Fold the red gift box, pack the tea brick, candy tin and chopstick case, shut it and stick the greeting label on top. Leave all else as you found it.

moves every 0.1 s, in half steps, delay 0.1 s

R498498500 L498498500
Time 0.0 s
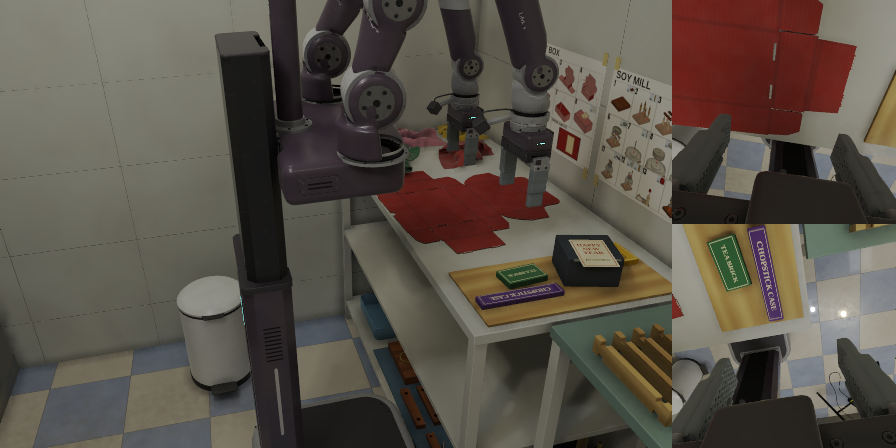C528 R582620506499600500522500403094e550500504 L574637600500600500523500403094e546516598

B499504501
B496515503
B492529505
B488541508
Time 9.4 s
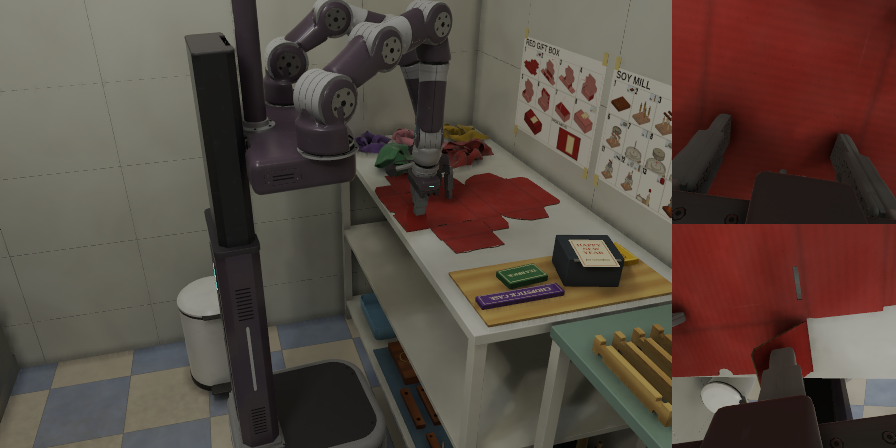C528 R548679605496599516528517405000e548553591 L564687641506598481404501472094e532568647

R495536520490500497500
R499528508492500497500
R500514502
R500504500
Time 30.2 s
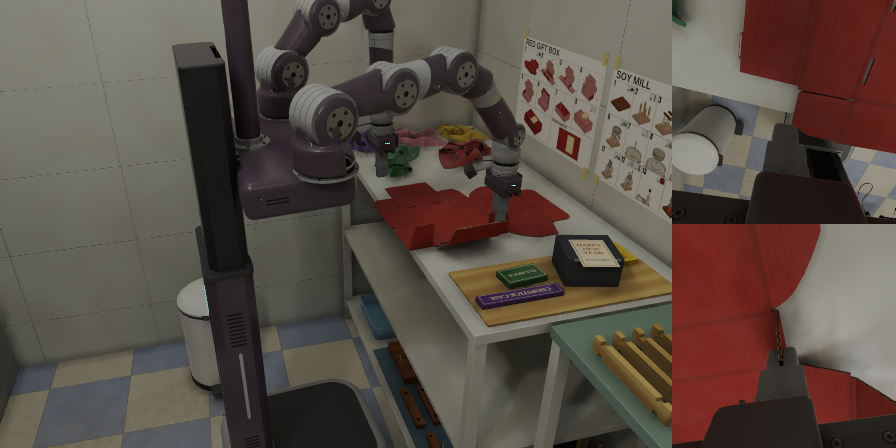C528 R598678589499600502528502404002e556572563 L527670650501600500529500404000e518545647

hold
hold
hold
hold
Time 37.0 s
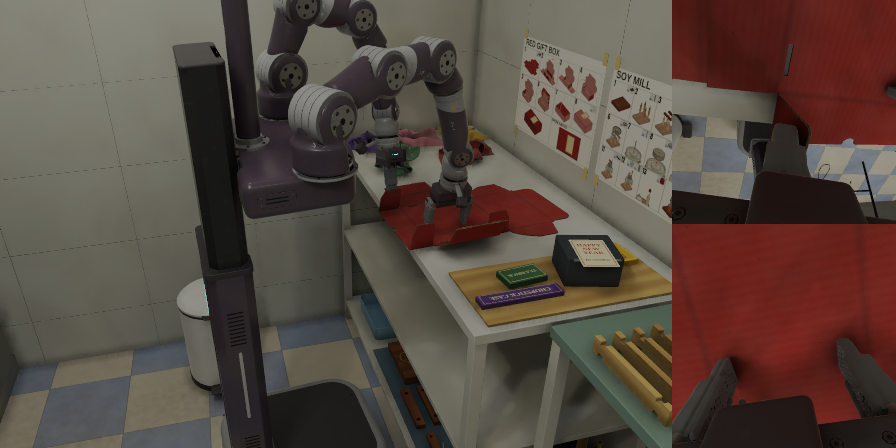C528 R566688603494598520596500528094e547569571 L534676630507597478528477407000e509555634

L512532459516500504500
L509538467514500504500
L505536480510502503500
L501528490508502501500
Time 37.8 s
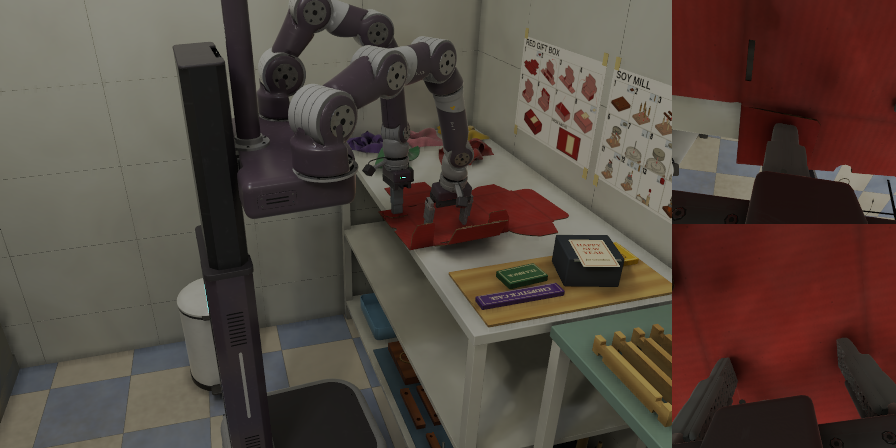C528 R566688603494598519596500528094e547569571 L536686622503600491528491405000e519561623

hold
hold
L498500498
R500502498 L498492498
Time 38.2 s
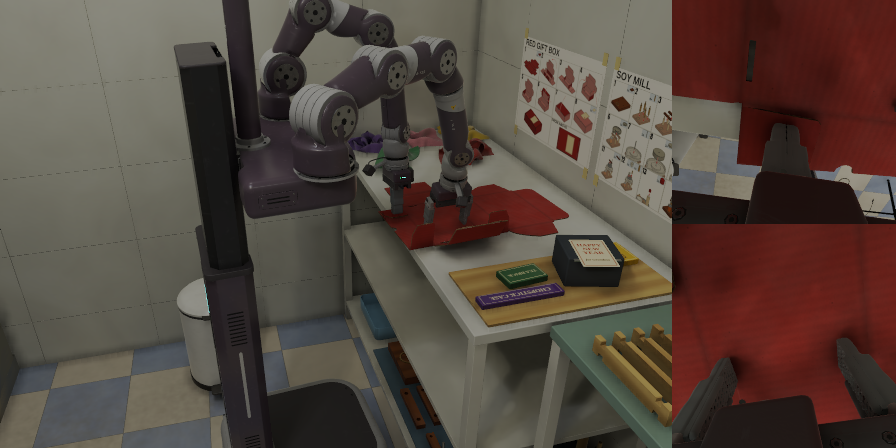C528 R566688603494598519596500528094e547568571 L536686622503600491528491405000e518561623

R500508498 L498474500502500500500
R498512498 L497456506
L499440510504500503500
R498512498 L498434514506500503500
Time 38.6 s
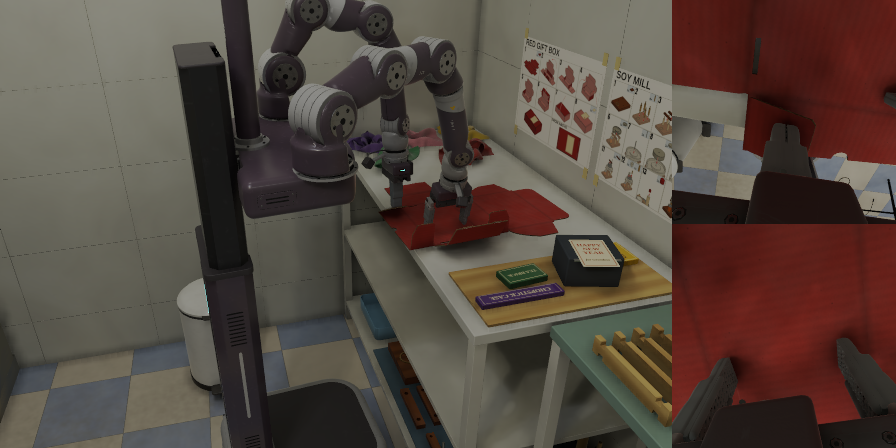C528 R566688603494598520596500528094e547569571 L536679623503600492528492404000e518556623

L496438514508500503500
L511452522508500503500
L548472535506500503500
L572490550506500503500e535502525
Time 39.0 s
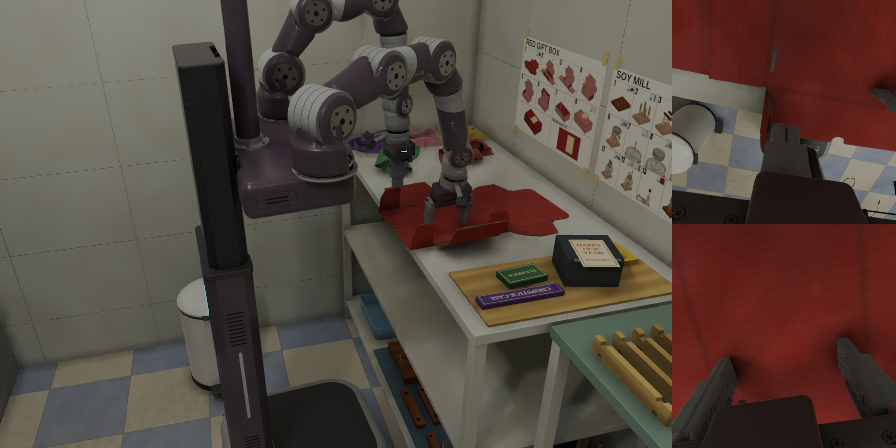C528 R566688603494598520596500528094e548569571 L538667627501600497528497404000e522543624

L578498560506500503500
L576500565
L569504570
L566510574
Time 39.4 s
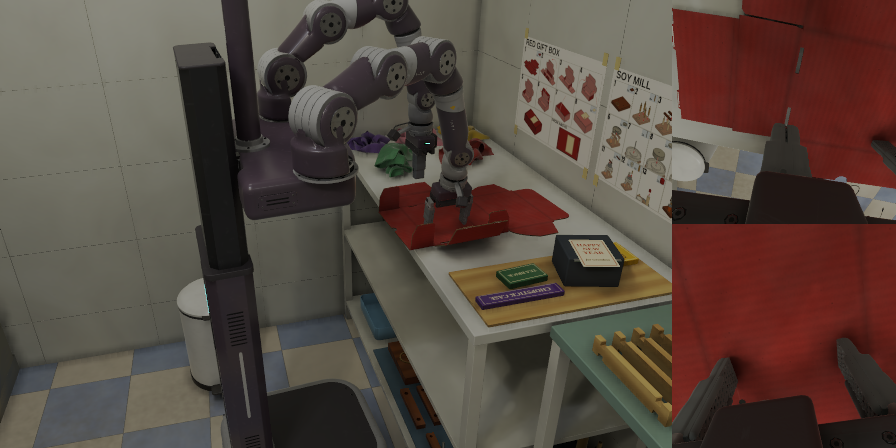C528 R566688603494598519596500528094e547569571 L555667640500600500528500404000e527545630

L566512574
L562518573
L557530571
L548548563
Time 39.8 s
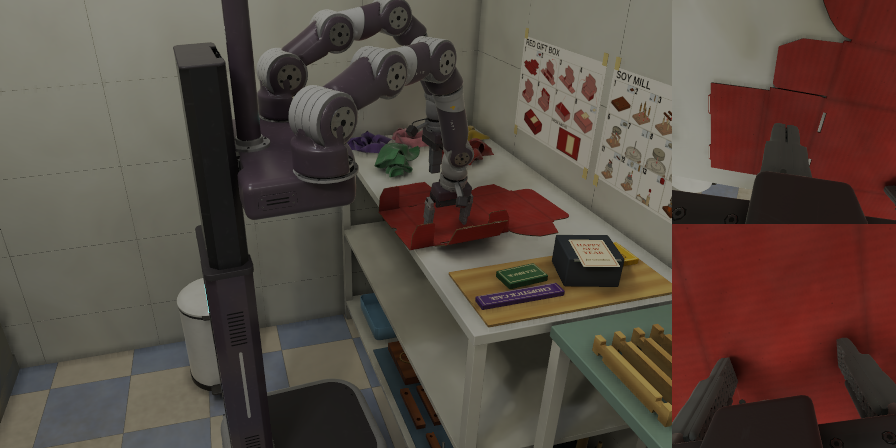C528 R566688603494598519596500528094e547569571 L568670657499600499528500404000e530555639

L535568555
L523570540
L510554518502500498500
L501536504
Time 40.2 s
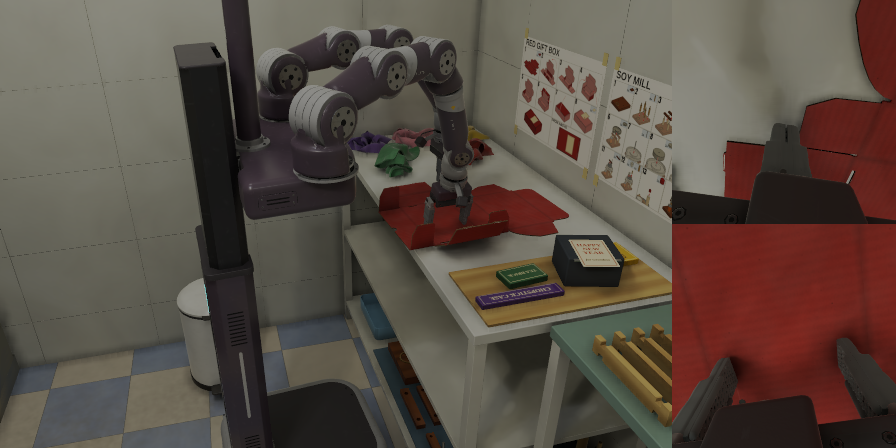C528 R566688603494598519596500528094e547569571 L575684667499600499529500404000e533574645

L500526498
L500518498
L500508498
hold
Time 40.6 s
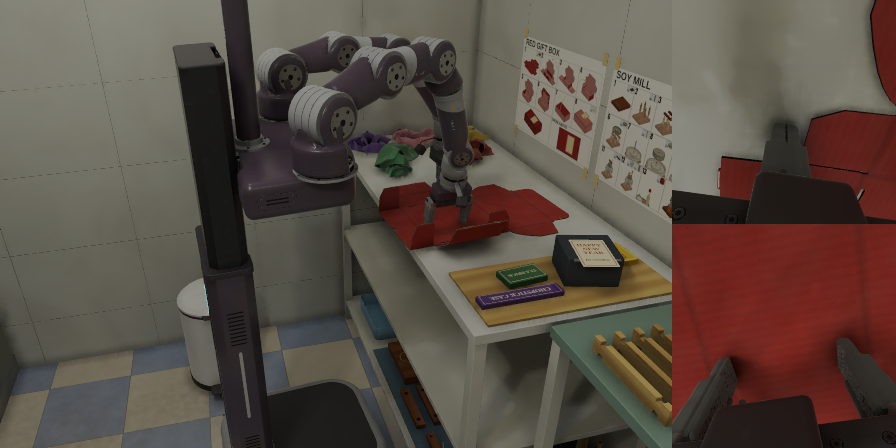C528 R566688603494598520596500528094e547569571 L575688667500600500529500404000e533580645

hold
L501502494
L501498490
L503498482
L503498478498500500500
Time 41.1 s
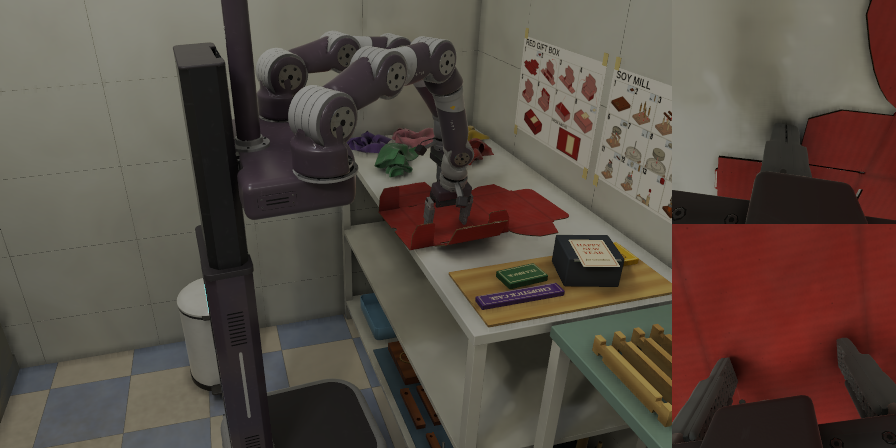C528 R566688603494598519596500528094e547569571 L575688666500600500529500404000e533580645

L502496484492500499500
L501492490484500496500
L499488492477500493500
L499484490471500492500
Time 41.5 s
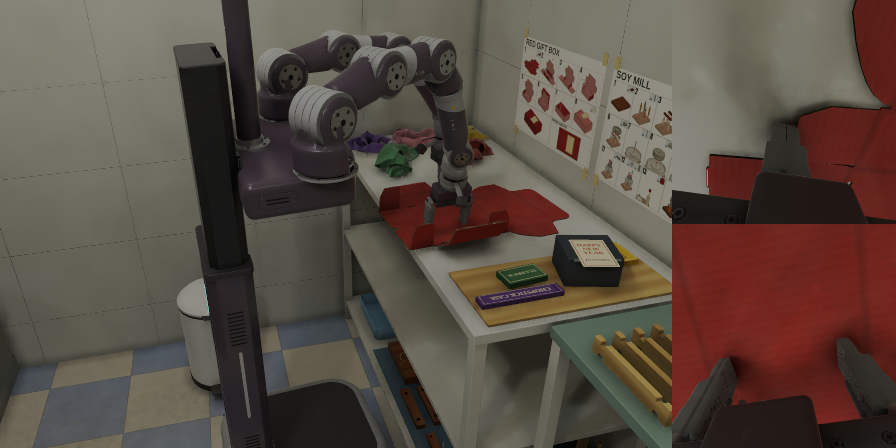C528 R566688603494598519596500528094e547569571 L576687664502600493529493404000e533579645

L500480488467500491500
L502478486467500491500
L503474482473500492500
L503472476481500493500
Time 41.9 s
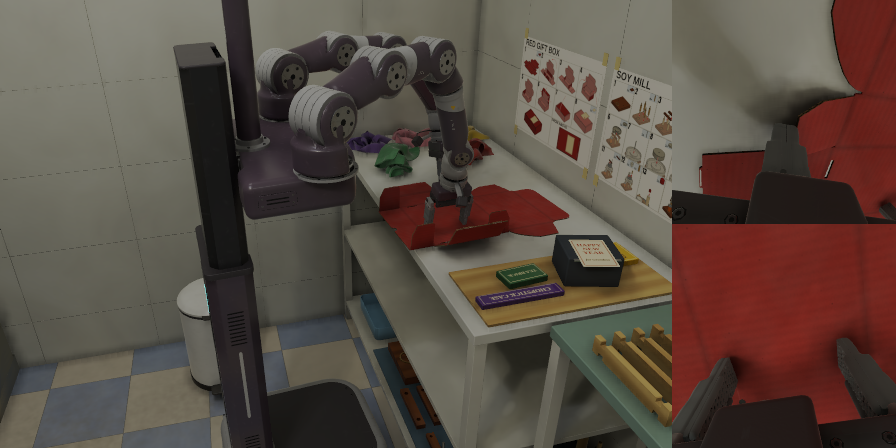C528 R566688603494598519596500528094e547569571 L576683663508595471527470408000e530580652

L507472467
L510474457498500502500
L515478450506500503500
L516484444510500503500
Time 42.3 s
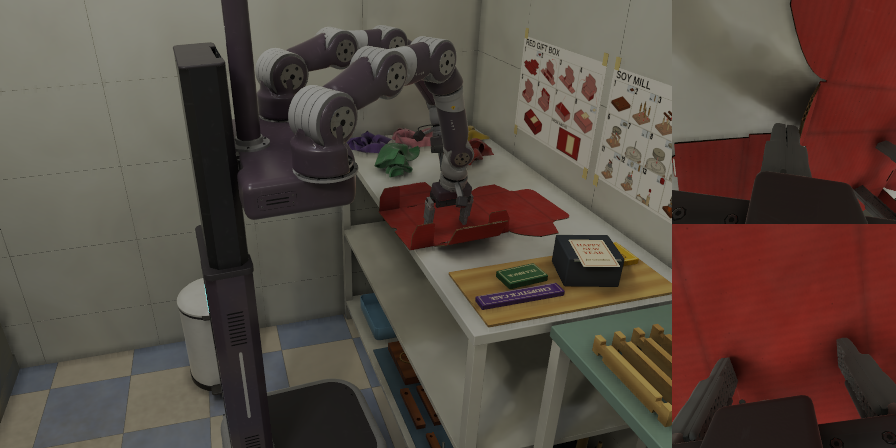C528 R566688603494598519596500528094e547569571 L578677656510594467527466410000e530575651

L516490442514500504500
L516498444518500504500
L516510446517500506500
L513522449517500506500
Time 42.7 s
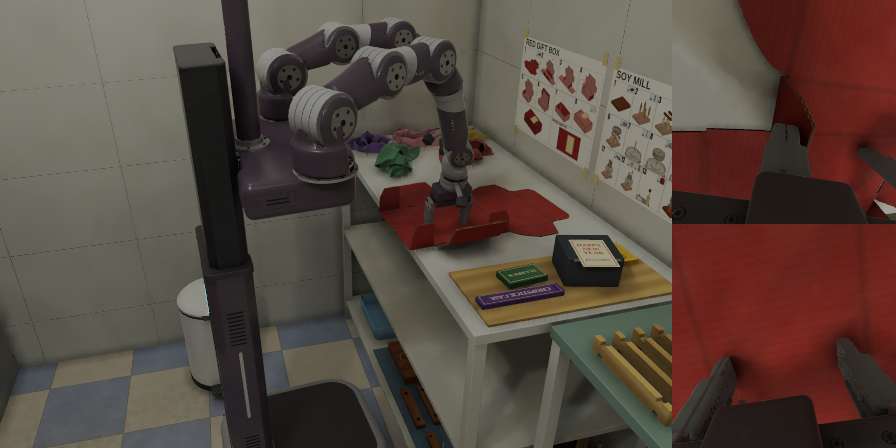C528 R566688603494598519596500528094e547569571 L582676644507597478528477407000e534569641

L512532459516500504500
L509538467514500504500
L505536478512500504500
L501530490508500501500
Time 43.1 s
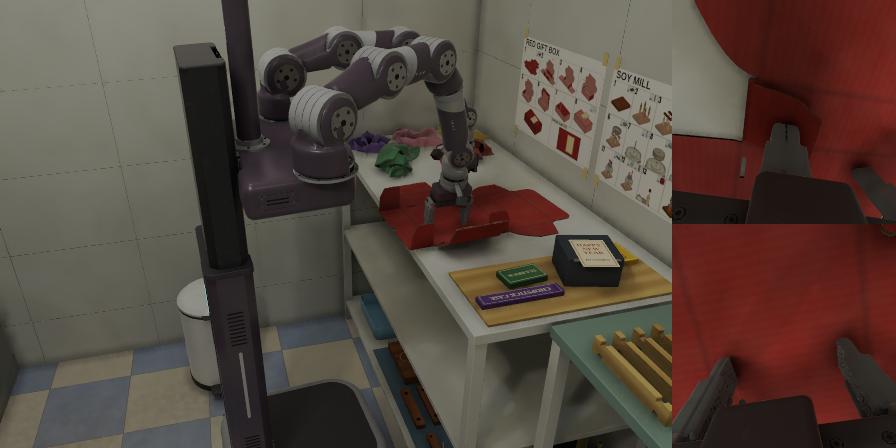C528 R566688603494598519596500528094e547569571 L584683636503599489529489405000e538573631

L501516496504502501500
hold
hold
L498500500500500500500
L498484502
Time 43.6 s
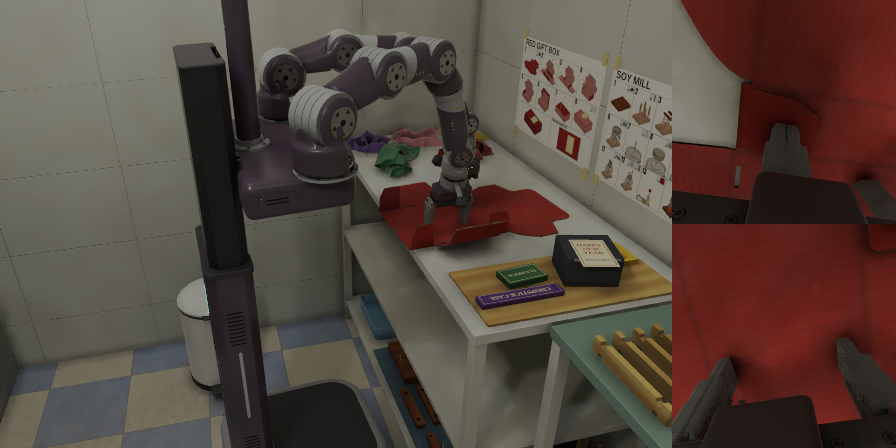C528 R566688603494598519596500528094e547569571 L584686635502600492529492405000e539576629

L497462504
L497440510502500500500
L496430514504500503500
L496434514506500503500
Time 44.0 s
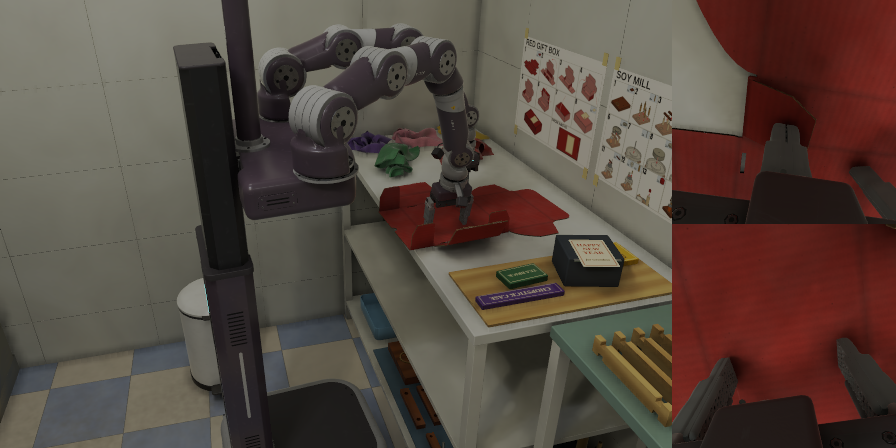C528 R566688603494598519596500528094e547569571 L584679636503600493529492405000e538570629

L488442514508500503518
L452464511
L415486512502500502527
L402500525
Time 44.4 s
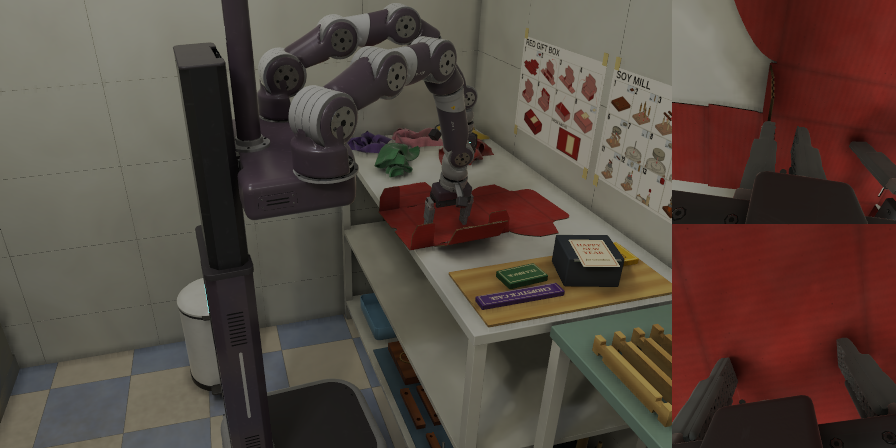C528 R566688603494598519596500528094e547569571 L579667639501600497529497404018e535557629

L407506541498500500508
L423514562496500499500
L438522578496500499507
L446526585494500499500
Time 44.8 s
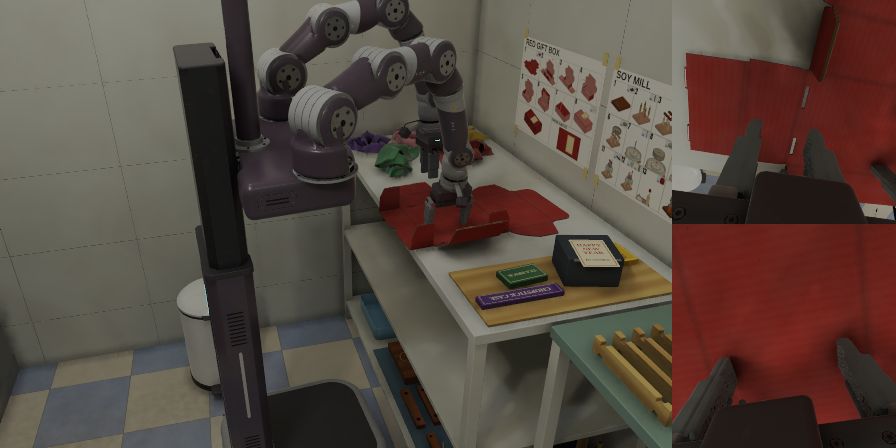C528 R566688603494598519596500528094e547569571 L560669648502600495529495404040e528551638

L450528584494500499503
L458548567
L471564546500500500500
L487558522
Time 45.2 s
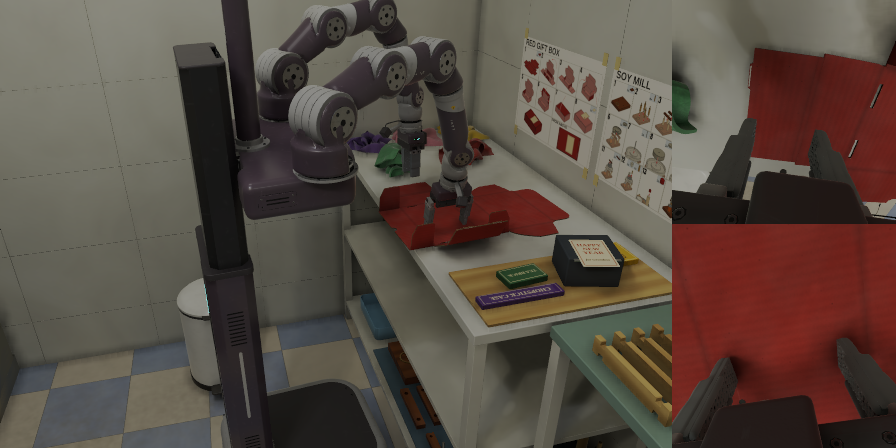C528 R566688603494598519596500528094e547569571 L549676665503600491528491405050e522557652

L495540505
L498528500
L500522500
L500512500
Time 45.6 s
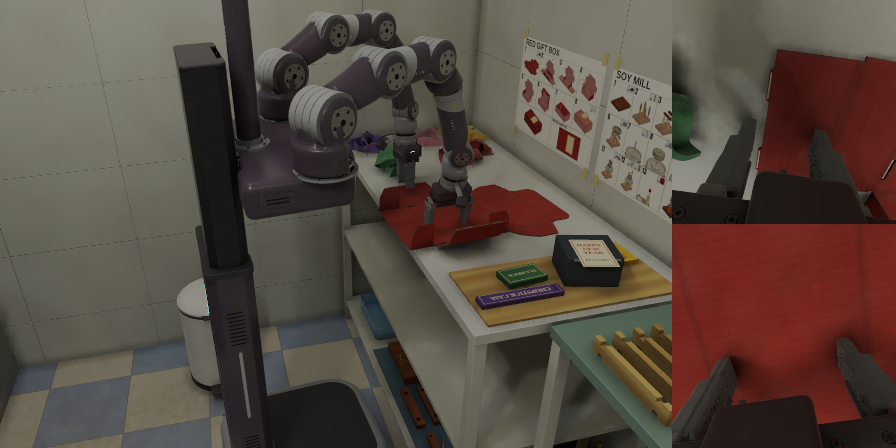C528 R566688603494598519596500528094e547569571 L547686668502600491528491405050e523566655

hold
hold
L503502492
L506500487
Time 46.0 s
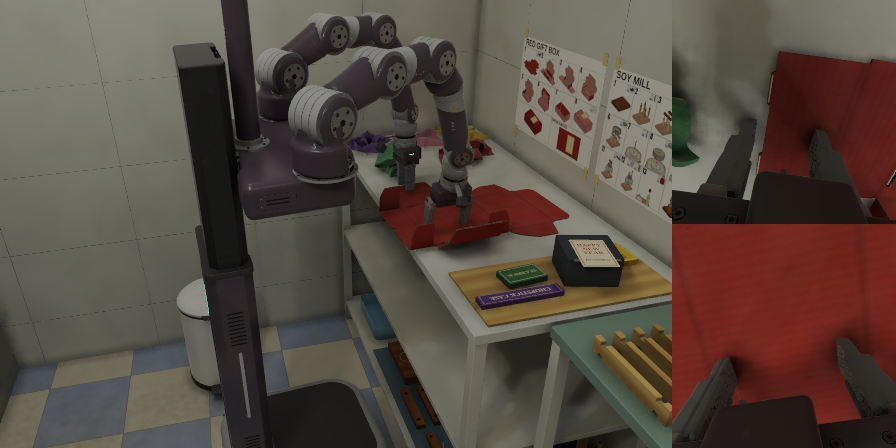C528 R566688603494598519596500528094e547569571 L547688669503600492528491404050e523568656

L506500483
L506502483
L504500486
L501496490494500499500
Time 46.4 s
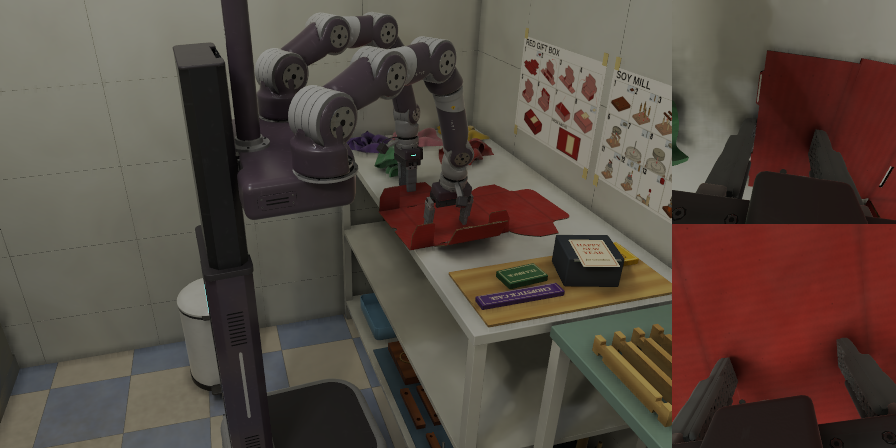C528 R566688603494598519596500528094e547569571 L548688666503600492529492405052e524567654

R498512500 L501488490488500498500
L501478490482500496500
L502470486479500493500
L504464484475500492500
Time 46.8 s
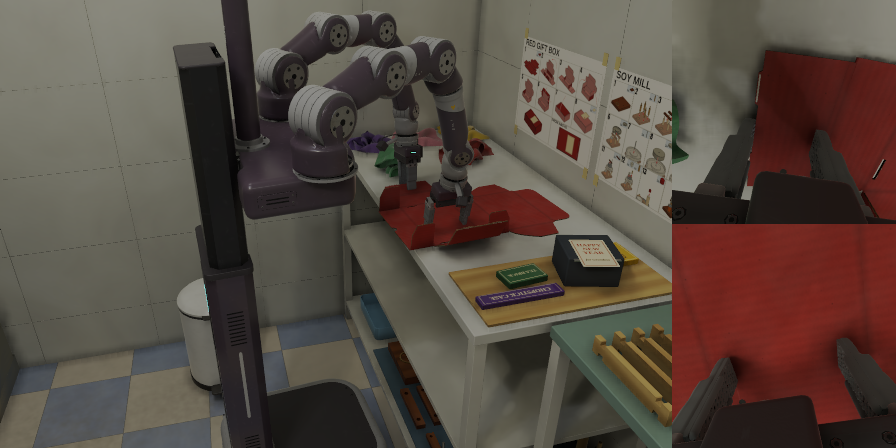C528 R566688603494598519596500528094e547569571 L549685666504599486529486405052e522566655

L505462478475502492500
L508462475478500495500
L509464467484500496500
L510468461490500497500
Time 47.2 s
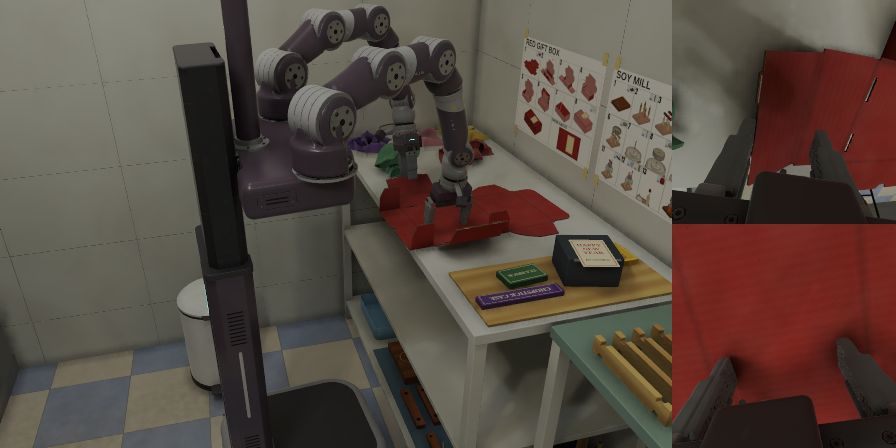C528 R566688603494598519596500528094e548569571 L549677664508596472527471408052e519562658

L513472453
L512478455494500499500
L501486492
L489494535
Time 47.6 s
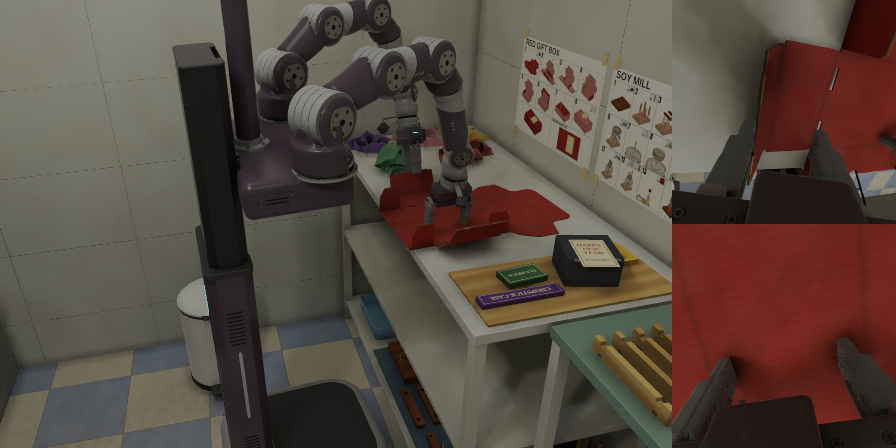C528 R566688603494598519596500528094e547569571 L551670657510595469527468409051e519556654

L484522558496500499500
L482548558496500499500
L487538535
L494514511500500498500
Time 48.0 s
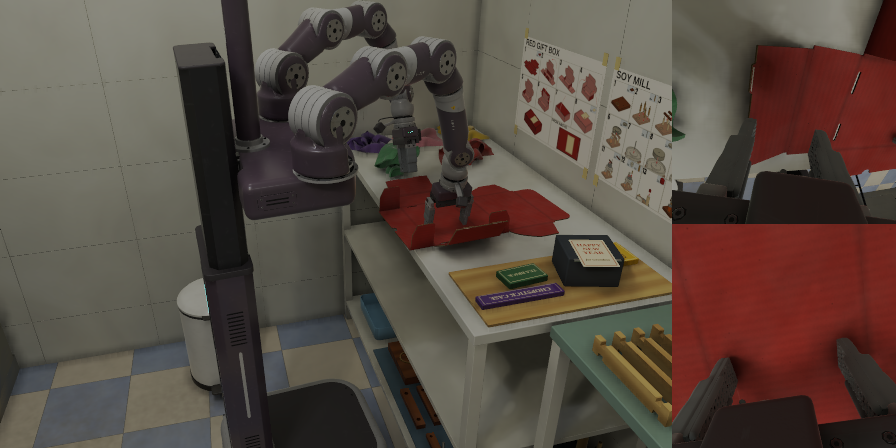C528 R566688603494598519596500528094e547569571 L549675667510594466527465410050e517562661

hold
hold
hold
hold
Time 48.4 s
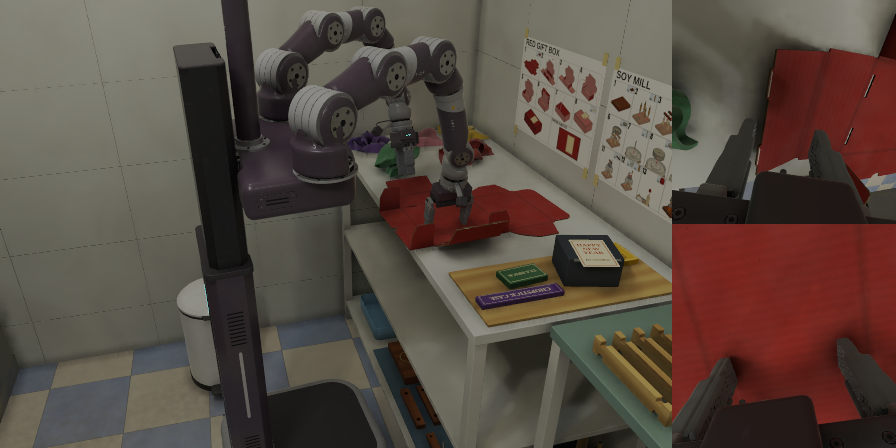C528 R566688603494598519596500528094e547569571 L548677668510594466527465410050e516564662

L502498500
L502498500
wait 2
L501528494496502499500
L503554490
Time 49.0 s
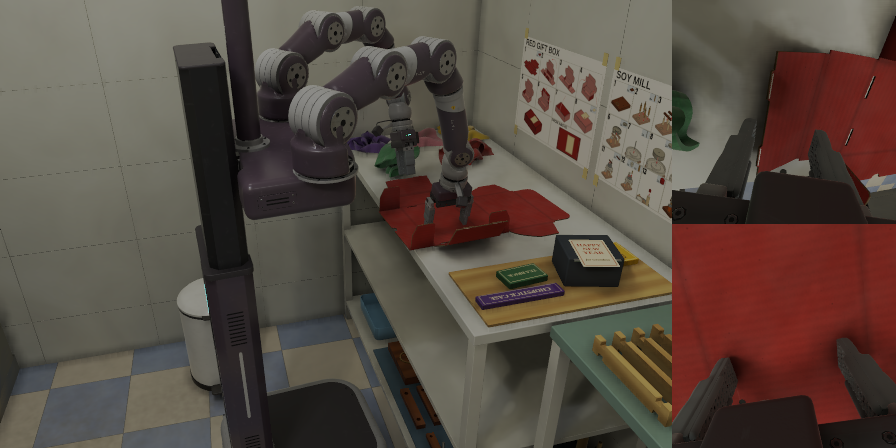C528 R566688603494598519596500528094e547569571 L548677669510594466527465410050e516564662

L504544482496500499500
L505514477
L505488477
L505472478502500500492
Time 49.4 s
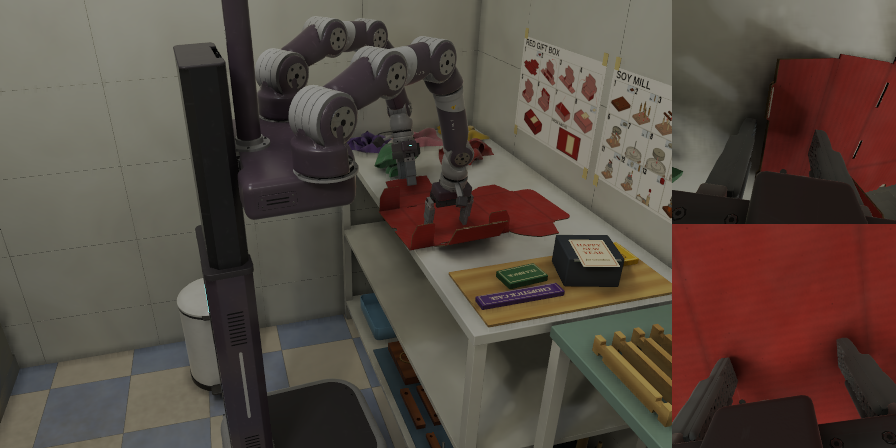C528 R566688603494598519596500528094e547569571 L549685666510592463526462411050e518572662

L507464479
L506466473504500501473
L506478473510500503500
L505490478513500506478
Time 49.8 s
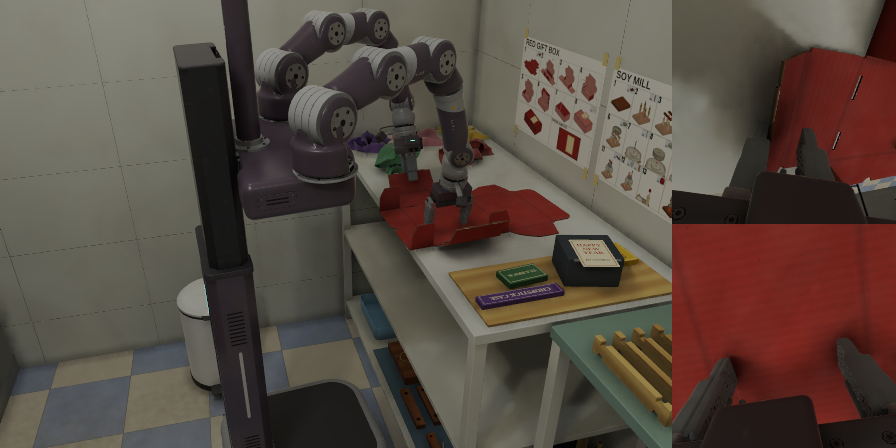C528 R566688603494598519596500528094e547569571 L550678661510593466526464410022e519564659

L501498490514502504500
L500502500510502503500
L500502500
L500498500
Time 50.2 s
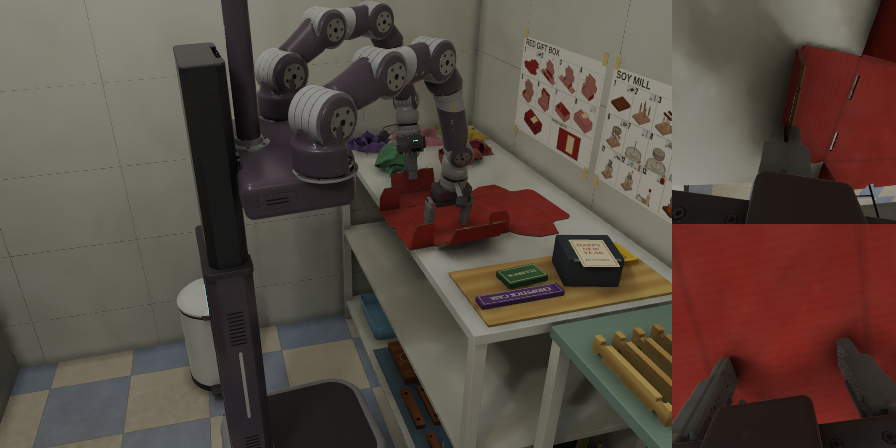C528 R566688603494598519596500528094e547569571 L551677659507597475527474407002e521560654

L500486500
L500474498
L501466492504500503500
L502462488506500503500
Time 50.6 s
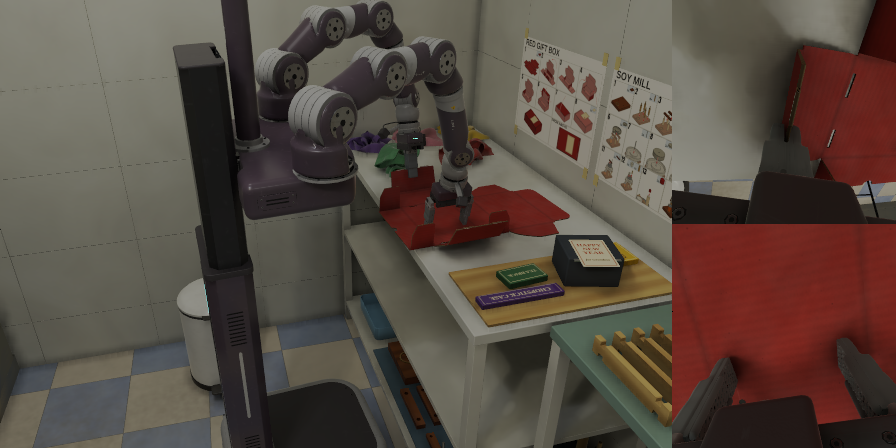C528 R566688603494598519596500528094e547569571 L551674659508596474527473408002e520558654

L505460480508500503500
L508458475512500504500
L511458465520502505500
L514462458525502508500
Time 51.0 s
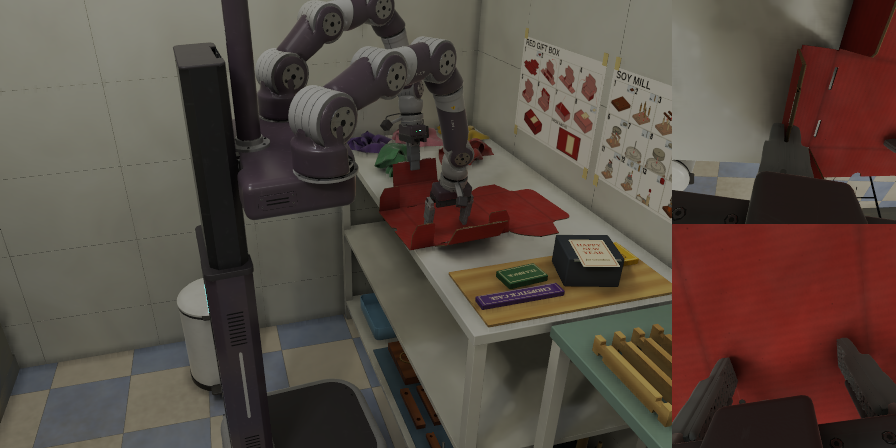C528 R566688603494598519596500528094e547569571 L552666655506598481528480406002e521550648

L515466448531502510500
Re500512500 L516472446533502511500e528468419
L511480465523502507500
L503492490508502503534
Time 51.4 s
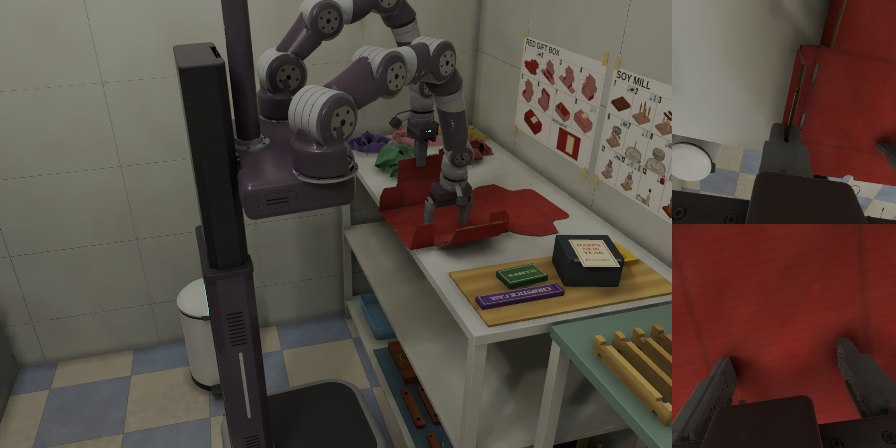C528 R566688603494598519596500528094e547569571 L555660645499600503529503404002e525541632

L495498520492502499500
R498510500500500500476 L488494539484500496540
R498494500 L483490550480500495534
R491476495500500498470 L483486548479506493510
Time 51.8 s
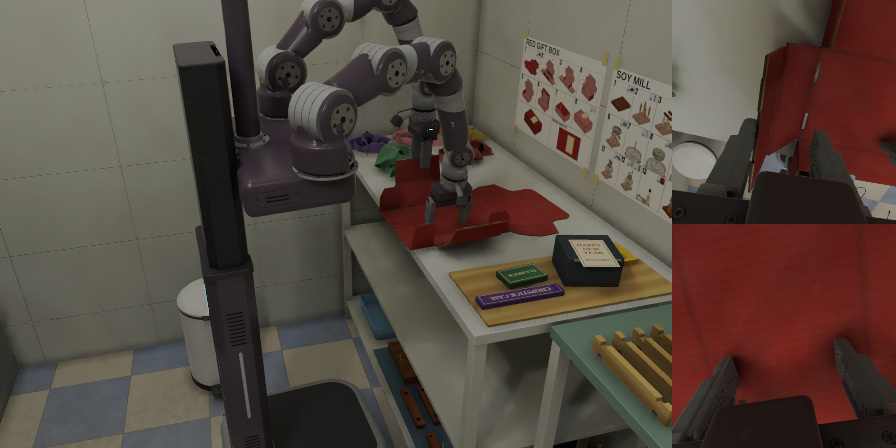C528 R566688603494598519596500528075e547569571 L555659648500600501528501404054e524540634

R467458477495500491500 L497492504485532492500
R440454455490500486475 L511500451495560489491
R426454441486502484500 L517504424500574488500
R422458438484502482480 L519506420500578486494
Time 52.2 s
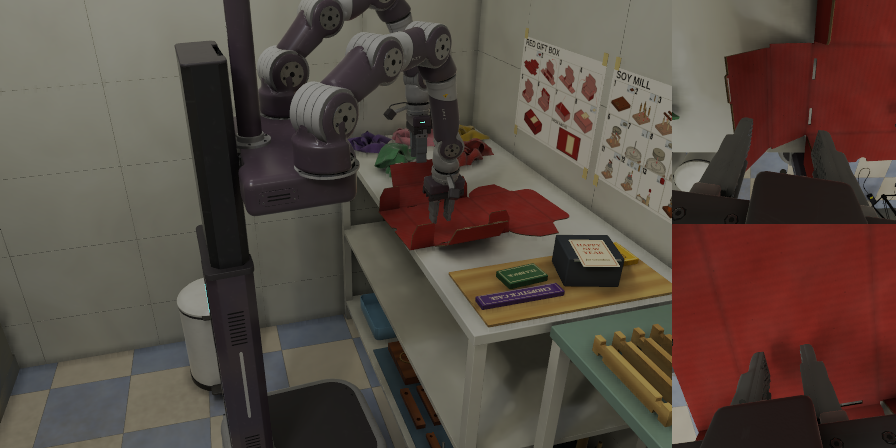C528 R560681599499599516596496527020e542559571 L555658649504599490505490401056e522540639

R419468442484502482500 L521512424498578486500
R415482446484502482500 L520520430498578488519
R414508452484502482500e427502534 L517532436498576488500e513514482
R416534462484502484500e425536544 L515542439498576488518e516518488
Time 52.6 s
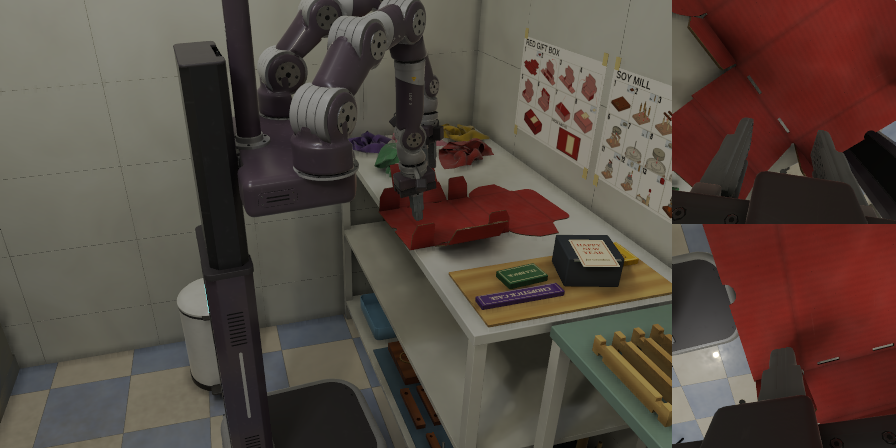C528 R543674587514599505595486527000e529548575 L559660633506599487449492415069e525542630

R441564474488502488500 L514550443498578488500
R468578485 L513556447498574488507
R487554492 L510570459497556490500
R494518497 L506578473499536494500
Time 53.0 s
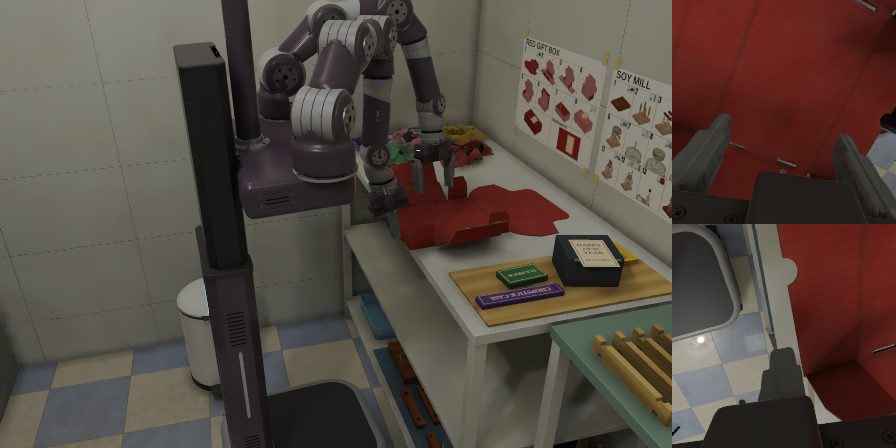C528 R531686581523597496594479527000e517560583 L562671621506598481410497456094e531551625

L500562486499518496500
L497542495
L498526500500500498500
L498520498
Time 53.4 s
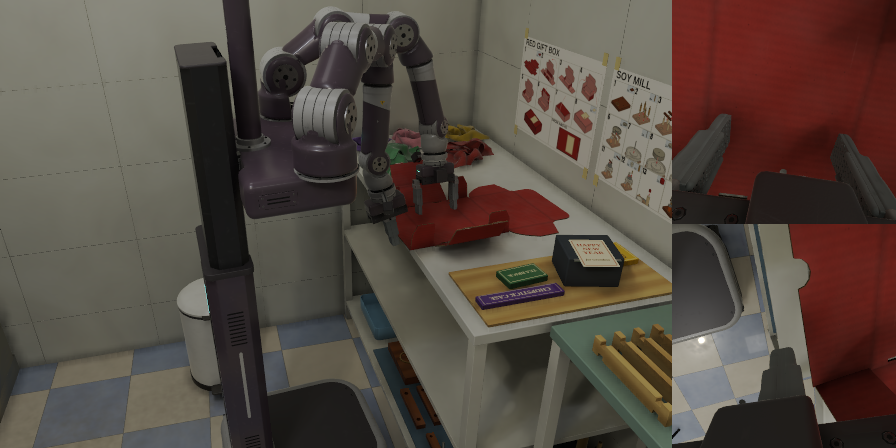C528 R530688580523597496594479527000e517563584 L563684618505598479404499472094e534564624

L498516498
L500512498
L498512498
hold
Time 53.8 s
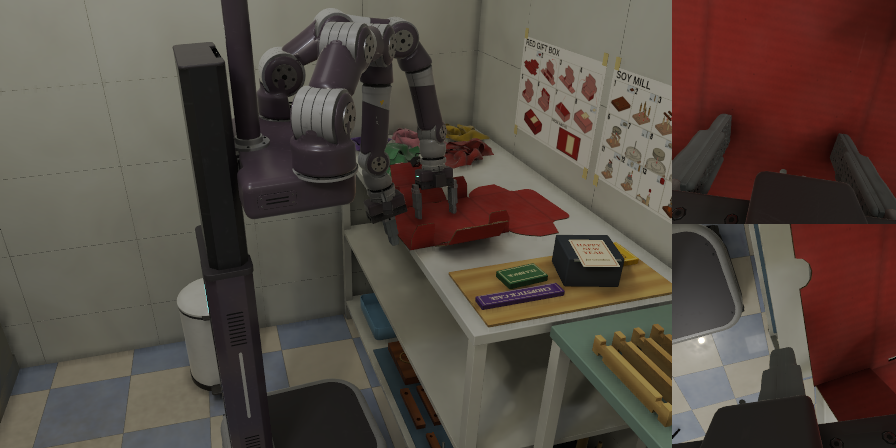C528 R530688580523597496594479527000e517563584 L563687618506598480404500472094e534567624

hold
hold
hold
R502500500
R502500502
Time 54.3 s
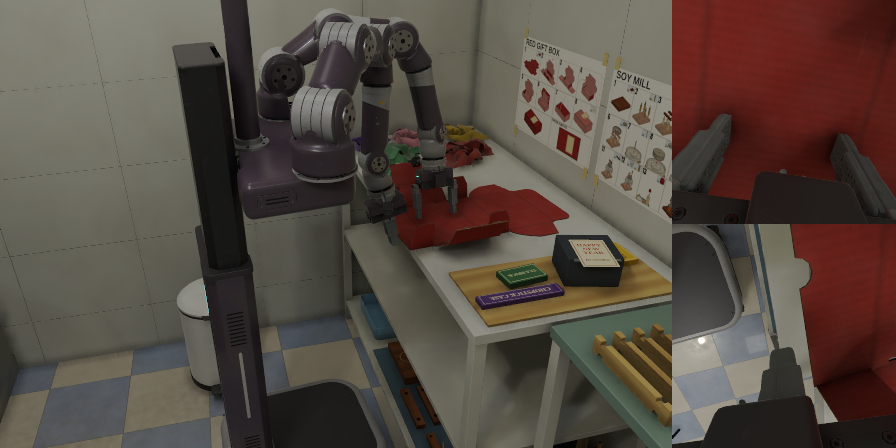C528 R530688580523597496594479527000e517563584 L563687618506598480404500472094e534567624

hold
hold
hold
R512524500
R522544499
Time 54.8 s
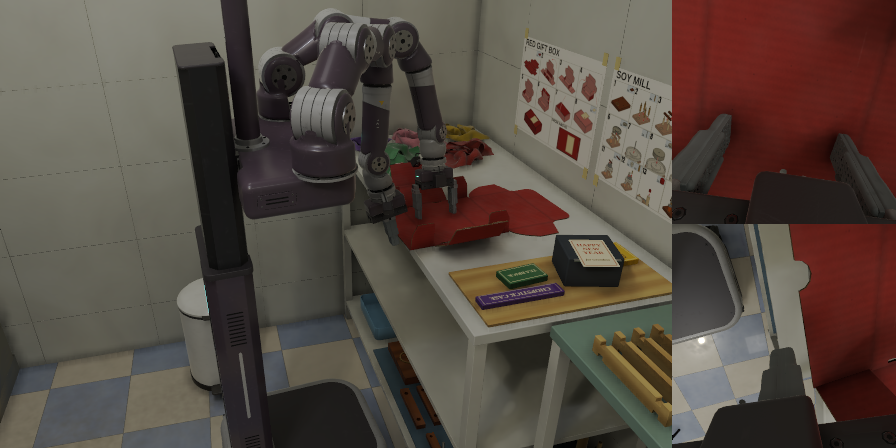C528 R530688581523597496594479527000e517563584 L563687618506598480404500472094e534567624

R522532499
R514508502
R508492503
R506484501
